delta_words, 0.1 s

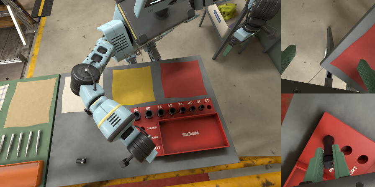R -22 689 33, 1 100 1, -78 0 63, 17. L 437 573 498, 0 100 0, -84 0 -55, 110. Base. Camera 775, -5 91 41, 100 6 0

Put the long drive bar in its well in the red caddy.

R right 0 open 14 L right 0 B500500500
